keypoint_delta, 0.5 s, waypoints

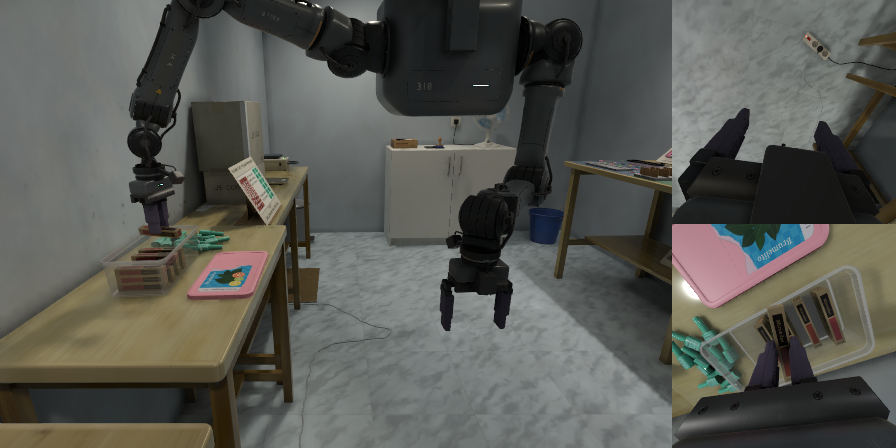R -445 276 901, 0 100 3, -25 2 -97, 20. L 257 394 643, 0 100 0, -100 0 -5, 94. Base. Camera 408, 0 29 96, 100 1 0

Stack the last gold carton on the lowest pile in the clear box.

R482499460490502489513500498 L500500500
